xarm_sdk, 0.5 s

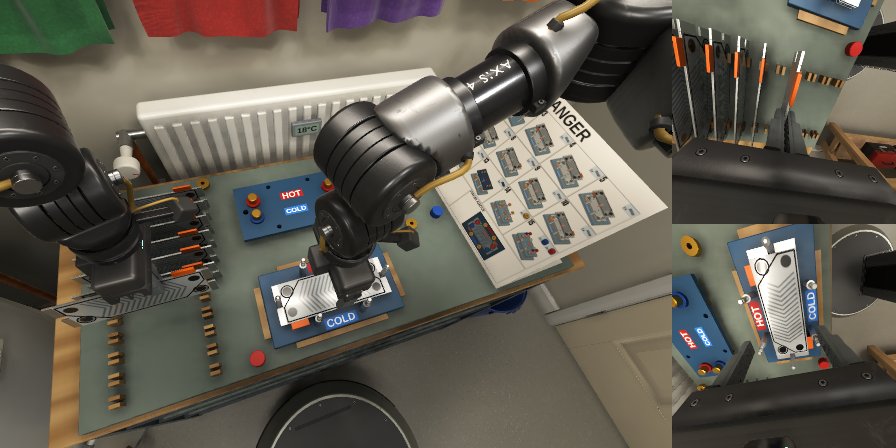R 418 -34 142, 3 2 -100, -100 -2 -3, 88. L 478 230 149, -12 0 -99, -99 1 12, 3. Base. Camera 267 73 638, 42 -25 -87, -32 -94 12
right.set_servo_cartesian([418.1, -34.1, 141.6, -178.0, 1.0, -88.7])
right.set_gripper_position(682)
left.set_servo_cartesian([477.8, 229.7, 148.7, 173.2, -0.3, -90.4])
left.set_gripper_position(25)
base.move(0.0, 0.0, 0.0)

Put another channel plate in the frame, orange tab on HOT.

right.set_servo_cartesian([420.3, -23.8, 192.6, -163.3, 4.5, -73.6])
left.set_servo_cartesian([479.8, 187.5, 197.6, 155.1, -1.6, -81.5])
left.set_gripper_position(1)
base.move(0.1, 0.0, 0.0)
